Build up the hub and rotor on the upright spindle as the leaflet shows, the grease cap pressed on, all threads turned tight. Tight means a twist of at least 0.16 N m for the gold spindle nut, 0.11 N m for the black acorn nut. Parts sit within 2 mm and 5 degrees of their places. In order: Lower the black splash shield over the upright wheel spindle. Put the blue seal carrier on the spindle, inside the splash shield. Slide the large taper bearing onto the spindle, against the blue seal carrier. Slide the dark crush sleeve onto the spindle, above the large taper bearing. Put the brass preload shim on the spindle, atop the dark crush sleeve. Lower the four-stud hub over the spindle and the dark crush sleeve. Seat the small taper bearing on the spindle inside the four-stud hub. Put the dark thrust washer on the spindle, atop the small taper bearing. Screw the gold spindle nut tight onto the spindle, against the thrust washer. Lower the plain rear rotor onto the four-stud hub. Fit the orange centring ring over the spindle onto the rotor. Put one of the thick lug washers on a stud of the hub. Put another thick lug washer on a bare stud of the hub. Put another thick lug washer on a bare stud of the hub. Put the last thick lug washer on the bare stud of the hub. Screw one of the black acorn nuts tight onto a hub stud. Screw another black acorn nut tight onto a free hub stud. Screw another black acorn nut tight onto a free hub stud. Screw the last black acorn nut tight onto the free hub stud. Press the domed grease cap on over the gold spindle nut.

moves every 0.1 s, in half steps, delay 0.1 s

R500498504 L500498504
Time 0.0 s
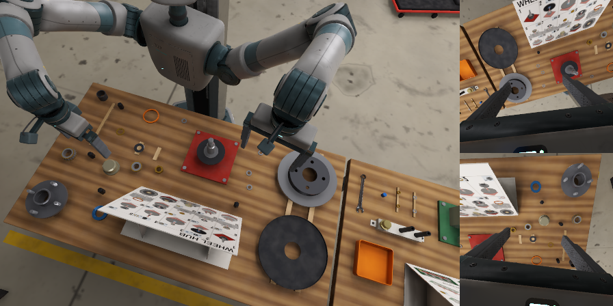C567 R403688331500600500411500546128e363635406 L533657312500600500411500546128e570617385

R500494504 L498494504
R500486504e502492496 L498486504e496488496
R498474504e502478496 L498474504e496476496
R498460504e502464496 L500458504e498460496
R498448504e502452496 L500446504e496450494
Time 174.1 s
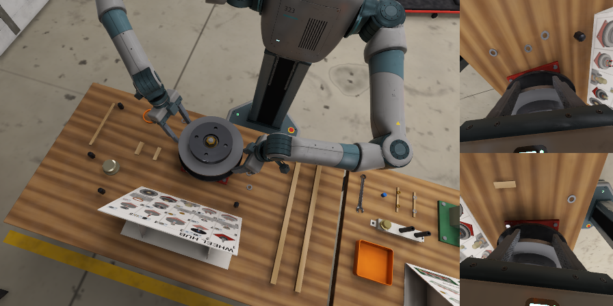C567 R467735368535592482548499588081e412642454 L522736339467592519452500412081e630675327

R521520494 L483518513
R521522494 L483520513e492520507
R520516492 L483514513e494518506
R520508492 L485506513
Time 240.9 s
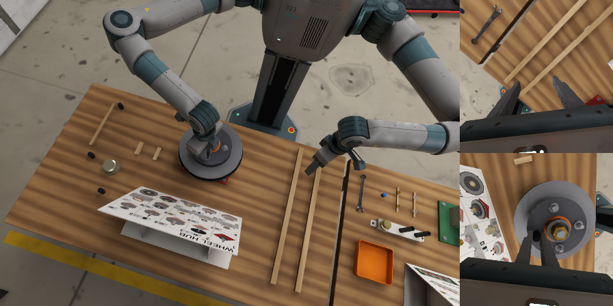C567 R491724340500600500574500567018e433642402 L591720330500600500419500441080e676651332

R502498499500648500500
R502498499500650500500e505498494
R502498499500650500500
R502498499500650500500
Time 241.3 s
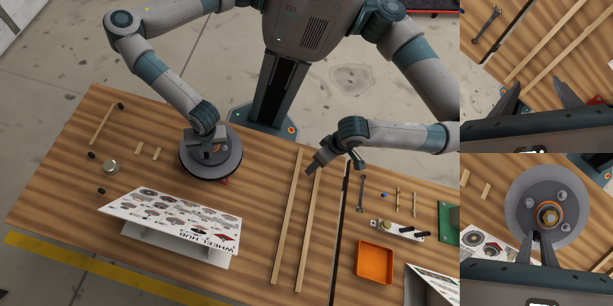C567 R491724340500600500600500494018e433642401 L591720330500600500419500441080e676651332

R502498499500650500500
R502498499500650500500e505496494
R502498499500650500500
R500498500500650500500
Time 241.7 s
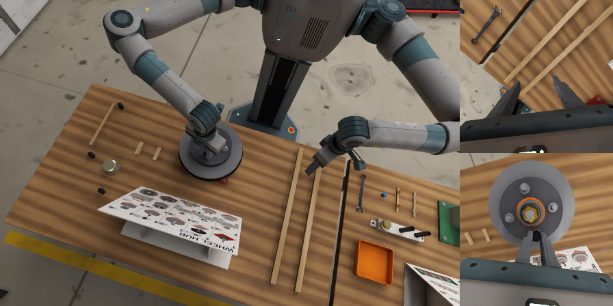C567 R491724340500600500564500424018e433642401 L591720329500600500419500441080e676651332

R500498500500650500500
R500498500500650500500
R500498500500642500500e505498494
R500498500500606500500
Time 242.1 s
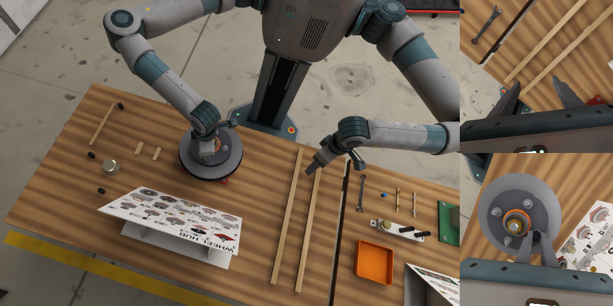C567 R491724340500600500490500401018e433642401 L591720329500600500419500441080e676651332

hold
hold
hold
hold
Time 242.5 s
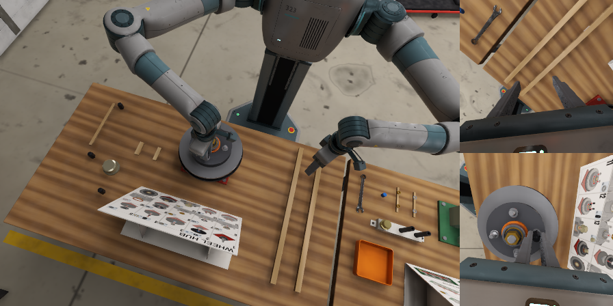C567 R491724340500600500455500411018e434641401 L591720329500600500419500441080e676651332

hold
R501498502500500500510
hold
hold
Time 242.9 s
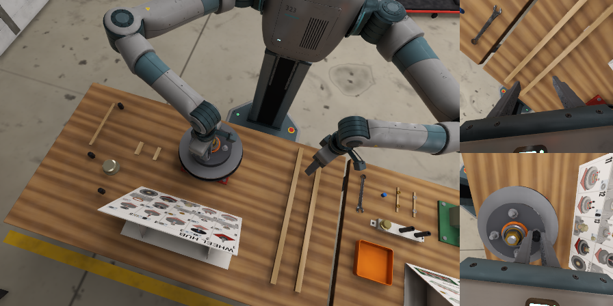C567 R491724340500600500454500411028e434641401 L591720329500600500419500441080e676651332

hold
R501498502500492500500
R501498502500454500500
R501498502500412500500
